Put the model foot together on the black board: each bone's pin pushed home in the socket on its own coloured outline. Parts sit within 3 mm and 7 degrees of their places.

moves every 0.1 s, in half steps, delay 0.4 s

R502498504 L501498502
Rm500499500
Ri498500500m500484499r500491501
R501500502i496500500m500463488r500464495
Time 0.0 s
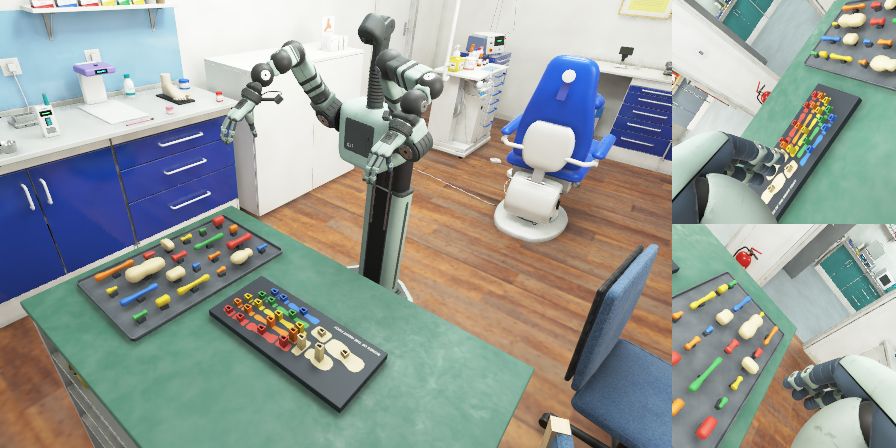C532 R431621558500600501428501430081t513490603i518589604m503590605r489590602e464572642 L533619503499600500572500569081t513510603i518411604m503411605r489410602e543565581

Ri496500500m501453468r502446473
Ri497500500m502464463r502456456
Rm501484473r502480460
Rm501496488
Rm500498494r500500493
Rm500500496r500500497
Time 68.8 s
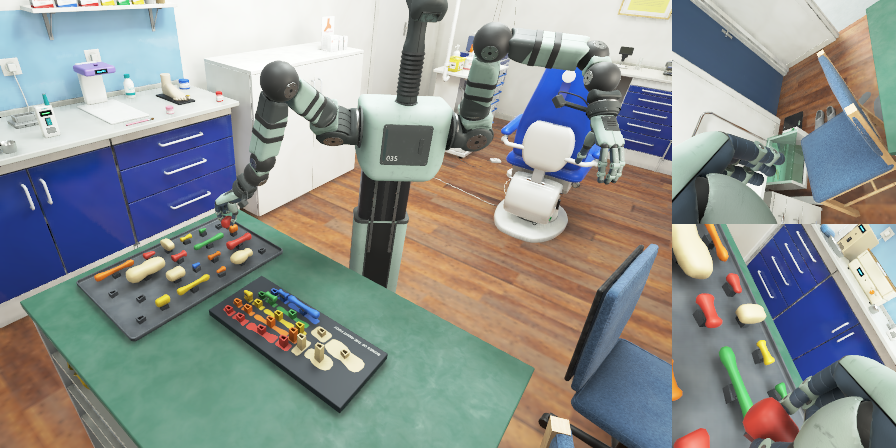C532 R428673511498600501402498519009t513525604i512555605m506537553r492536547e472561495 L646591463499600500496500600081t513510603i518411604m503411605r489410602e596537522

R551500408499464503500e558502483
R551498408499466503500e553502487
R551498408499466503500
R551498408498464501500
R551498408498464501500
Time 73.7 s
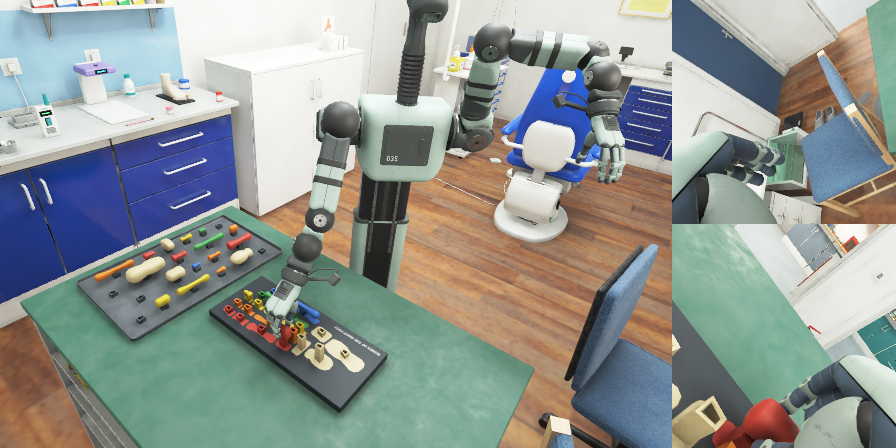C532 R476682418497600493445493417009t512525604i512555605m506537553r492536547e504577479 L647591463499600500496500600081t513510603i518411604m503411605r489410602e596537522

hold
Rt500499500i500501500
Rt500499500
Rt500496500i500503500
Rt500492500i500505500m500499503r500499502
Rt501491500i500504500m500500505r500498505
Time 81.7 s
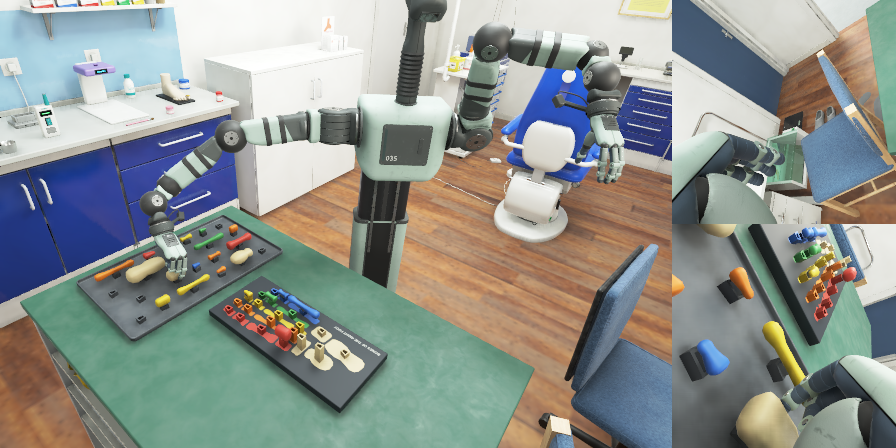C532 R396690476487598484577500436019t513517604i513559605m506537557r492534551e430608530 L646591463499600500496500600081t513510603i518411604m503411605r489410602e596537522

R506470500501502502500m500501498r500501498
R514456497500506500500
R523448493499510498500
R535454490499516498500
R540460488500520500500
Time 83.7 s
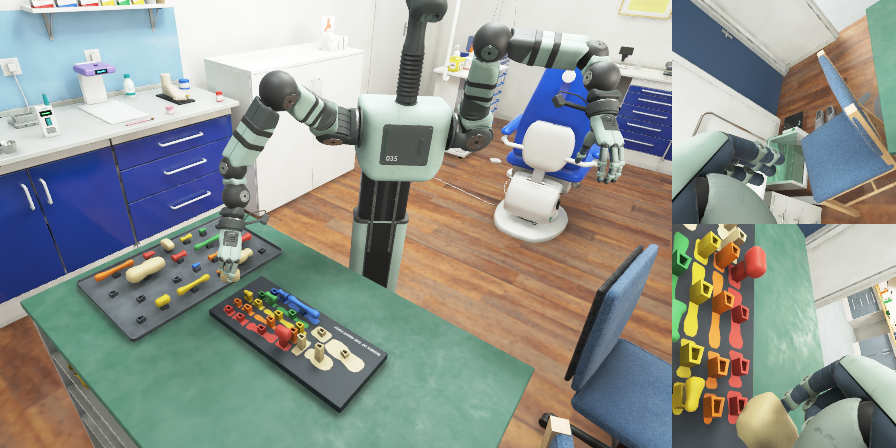C532 R444673453480598498508499400019t513517604i513559605m506538553r492535547e476563491 L646591463499600500496500600081t513510603i518411604m503411605r489410602e596537522

R584498463500538500500
R584498462500538500500
R582498462498538501500t502514497r500501500
R580500463498538501500e558520498
R580500463499536498500e523520493
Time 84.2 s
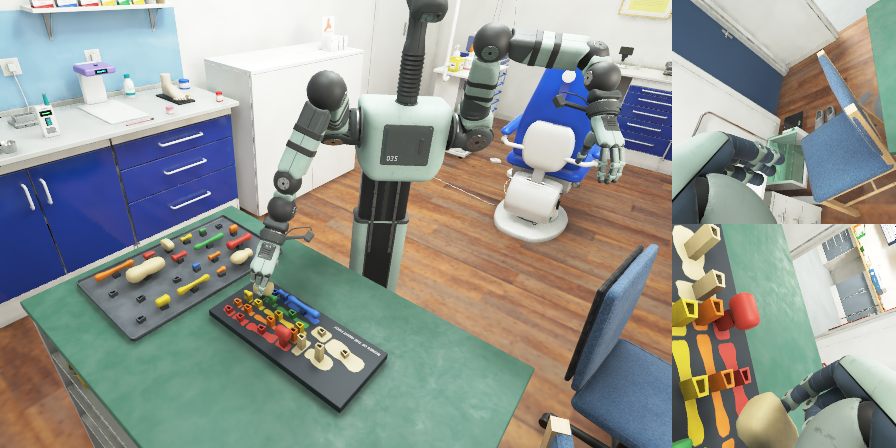C532 R466673443481598504475498403019t513517604i513559605m506538553r492535547e505563486 L647591463499600500496500600081t513510603i518411604m503411605r489410602e596537522

R577500462499536498500e520526490
R568508466498534501500e521540483
R558520472498530501500e520552479
R537530485500520500500e513552479
R516536496500510500500e509542485
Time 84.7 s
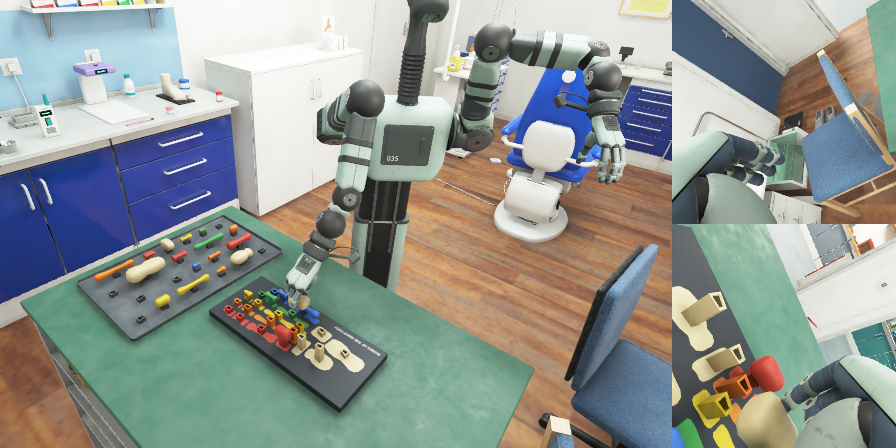C532 R488673432483598509444498417019t513517604i513559605m506538553r492536547e519568485 L647591463499600500496500600081t513510603i518411604m503411605r489410602e596537522

R501524502
hold
R496500502
hold
hold
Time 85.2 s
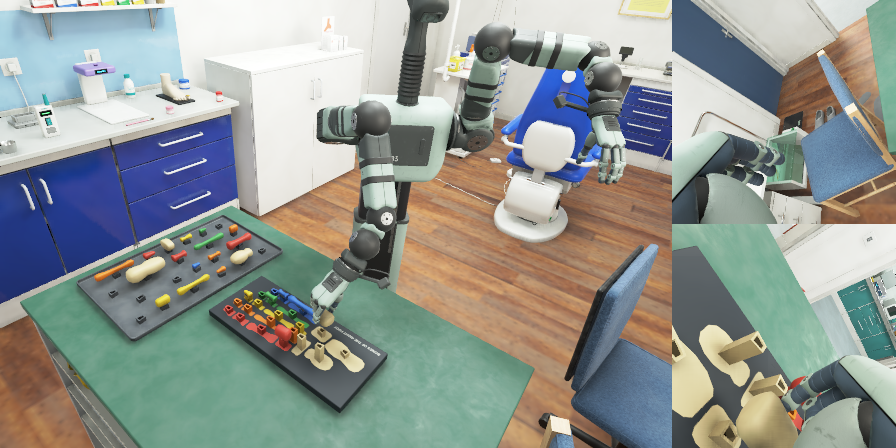C532 R499680427484598512429497430019t513517604i513559605m506538553r492536547e522578482 L647591463499600500496500600081t513510603i518411604m503411605r489410602e596537522

R496500502
R494502500501498502500
R494506502
R497508503500498500500
R499508503
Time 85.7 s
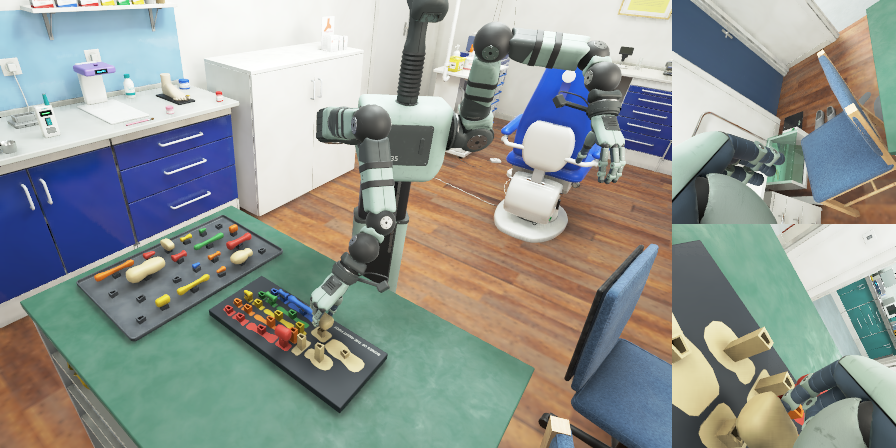C532 R498680427484598512429497429019t513517604i513559605m506538553r492536547e522578481 L647591463499600500496500600081t513510603i518411604m503411605r489410602e596537522

R499506503
R499504503
R499504503
R499504503
R499504503
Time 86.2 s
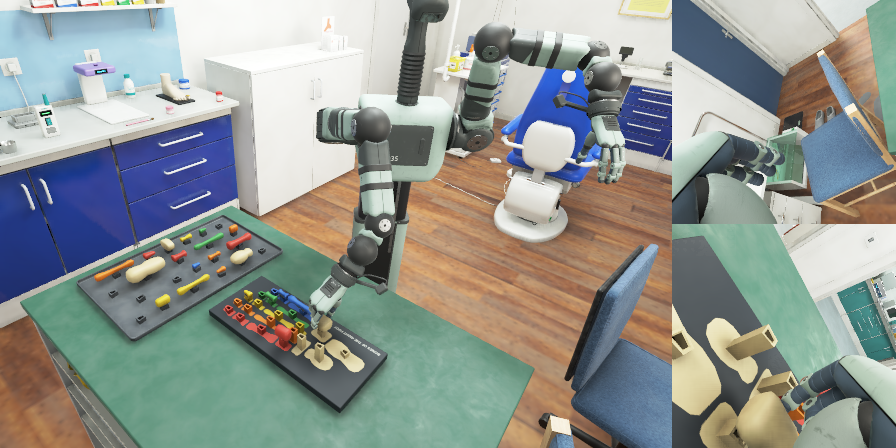C532 R498682427483598512430497428019t513517604i513559605m506538553r492536547e522580481 L647591463499600500496500600081t513510603i518411604m503411605r489410602e596537522

hold
hold
hold
hold
hold
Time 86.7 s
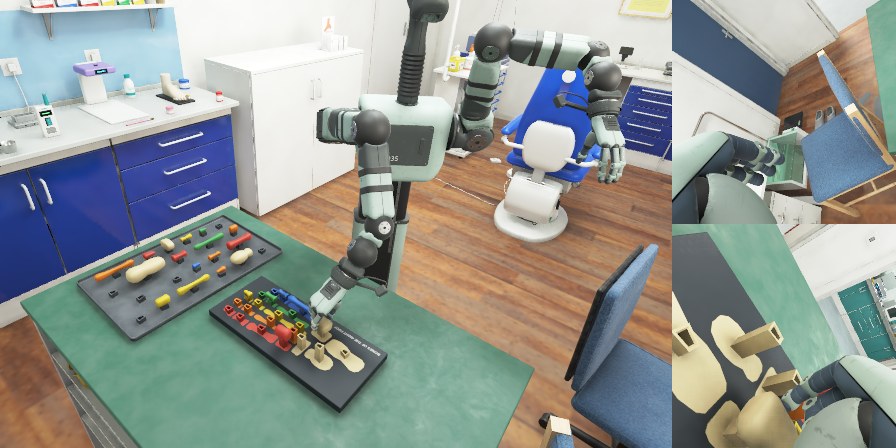C532 R498684427483598512430497429019t513517604i513559605m506538553r492536547e522581480 L647591463499600500496500600081t513510603i518411604m503411605r489410602e596537522

R496500502
R494500502
R494500502
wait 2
R498504501
R498508501
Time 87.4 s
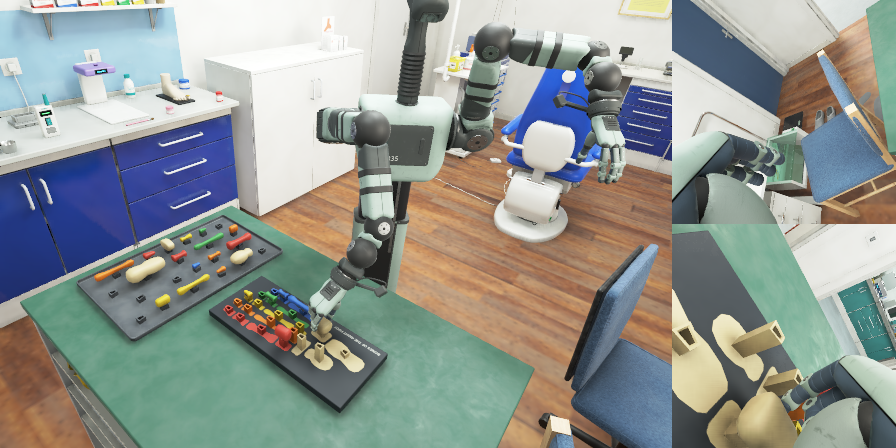C532 R497684427483598512430497428019t513517604i513559605m506538553r492536547e522581480 L647591463499600500496500600081t513510603i518411604m503411605r489410602e596537522

R498508501
R498506501t501511498i501490497
Rt500504499i500497499
Rt501500500i500501500
Rt501500500
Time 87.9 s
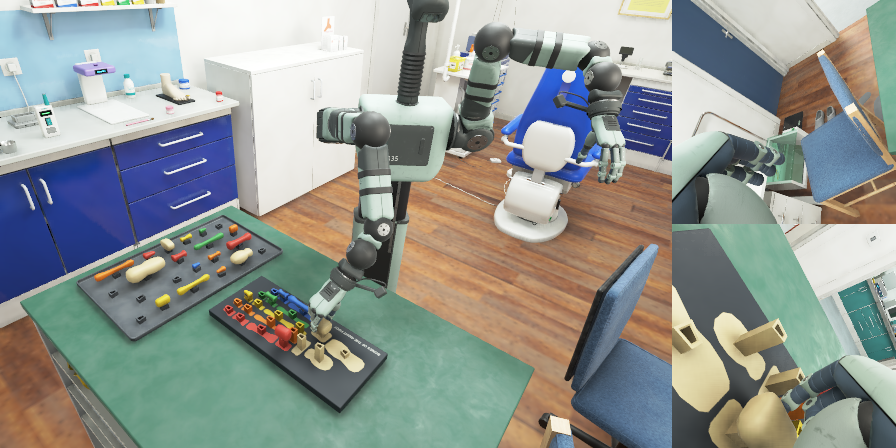C532 R497685427483598512430497428019t513517604i513559605m506538553r492536547e522582480 L647591463499600500496500600081t513510603i518411604m503411605r489410602e596537522

Rt500499500i500501500
Ri500501500
Rt500497500i500503500
Rt500496500i500506500m500499503r500499502
Rm500499506r500499504
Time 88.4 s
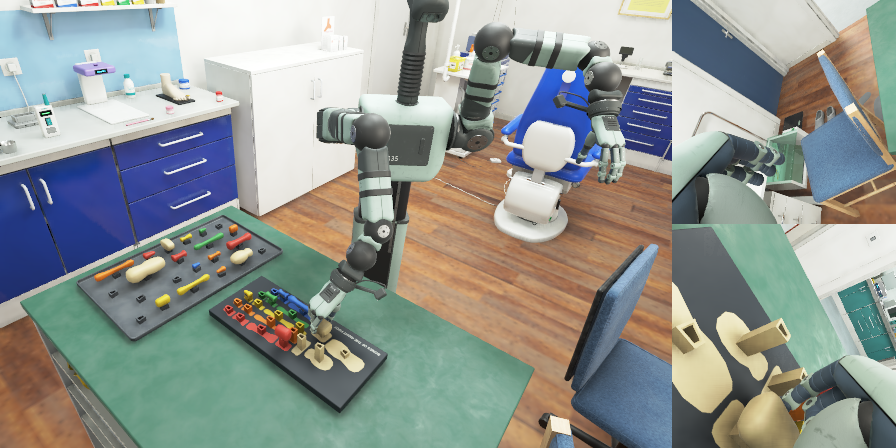C532 R497686427483598512430497429022t513515604i513560605m506538553r492536547e522583480 L647591463499600500496500600081t513510603i518411604m503411605r489410602e596537522

Rt500499500m500498506r500499504
Rm500499506r500499505
Rm500500504r500499504
Rr500499504
Rm500501502
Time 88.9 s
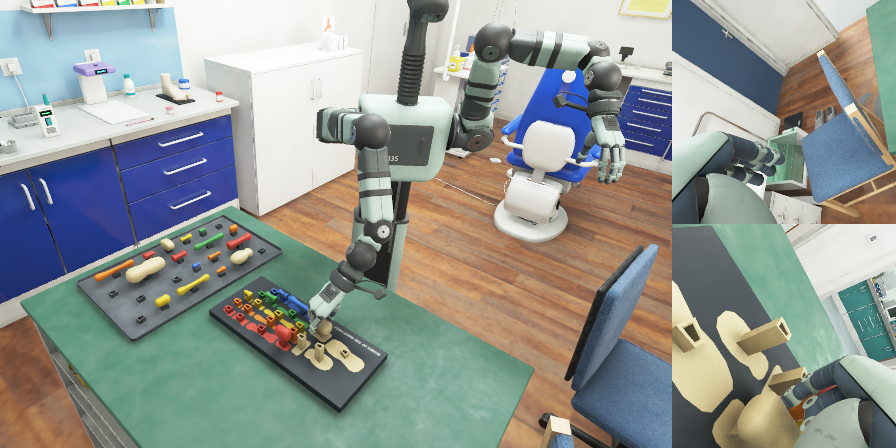C532 R497686427483598512430497429027t513511604i513566605m506537557r492535550e522583480 L647591463499600500496500600081t513510603i518411604m503411605r489410602e596537522

hold
R499496503t500498500i500502500
R499478503t500496500i500504500
R493458505500502500500
R469450515499510498500
R441454526499520498500
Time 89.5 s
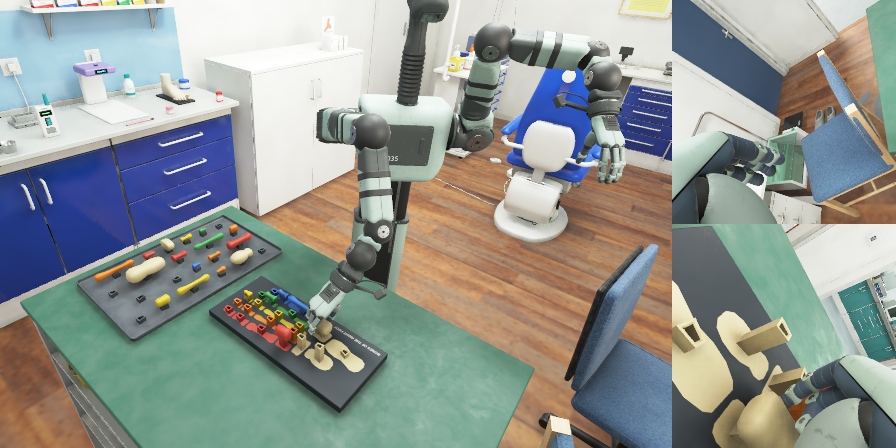C532 R497686427483598512430497428027t513512604i513566605m506537562r492534555e522583480 L647591463499600500496500600081t513510603i518411604m503411605r489410602e596537522

R417470534498528496500
R402488540497532497500
R394498543497534497500
R395500545497536497500
R397498544495536498500
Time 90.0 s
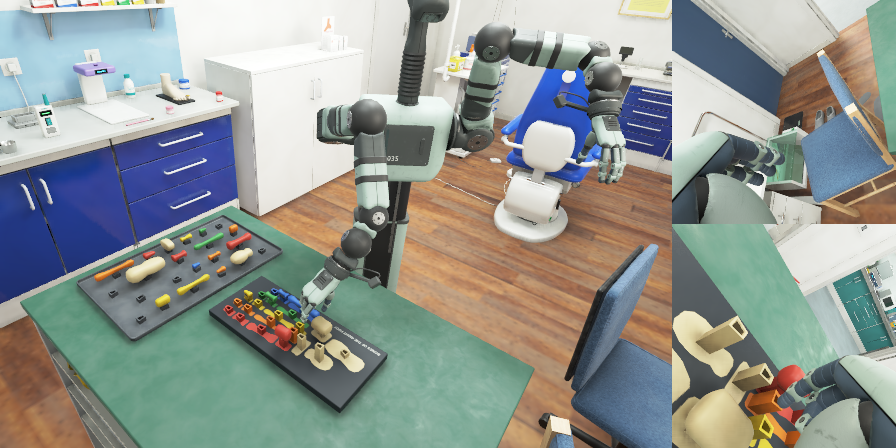C532 R487675431486598513421498438033t513508604i513570605m506537562r492534555e515573482 L647591463499600500496500600081t513510603i518411604m503411605r489410602e596537522

R398498546495536498500
R397498544495536498500
R397498544495536498500
R397498544496534500500
R398498546496534500500
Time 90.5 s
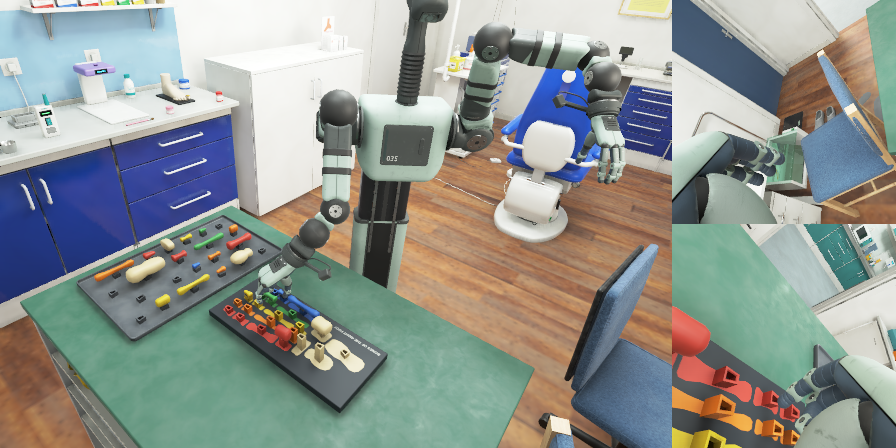C532 R462675441493599513407498464033t513508604i513570605m506537563r492534555e498570482 L647591463499600500496500600081t513510603i518411604m503411605r489410602e596537522

R400498545496536500500
R400498545496536500500
R398498546496534500500
R398498546496534500500
R400498545494536502500
